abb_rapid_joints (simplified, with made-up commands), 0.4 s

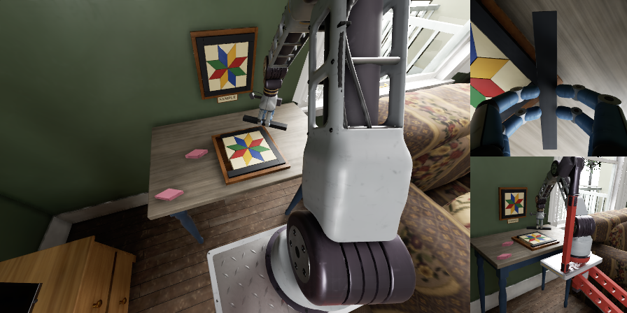R joints 16 38 99 0 42 24, 858 -158 61, 0 0 -100, 78 -63 0, 21, tips 18 -20 130, 18 18 130, -18 18 130, -18 -19 130. Torso joints 354. Camera 305 167 541, 62 -19 -76, -29 -96 0
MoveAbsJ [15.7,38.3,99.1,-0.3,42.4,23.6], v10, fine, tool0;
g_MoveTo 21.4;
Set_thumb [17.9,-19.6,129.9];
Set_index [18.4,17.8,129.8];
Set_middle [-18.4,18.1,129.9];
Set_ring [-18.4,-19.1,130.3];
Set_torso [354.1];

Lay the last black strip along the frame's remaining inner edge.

MoveAbsJ [5.2,32.0,111.7,0.3,36.3,57.1], v400, fine, tool0;
g_MoveTo 6.9;
Set_thumb [18.9,-8.3,124.1];
Set_index [18.4,-0.8,119.1];
Set_middle [-18.4,-0.9,118.9];
Set_ring [-18.4,0.6,118.9];
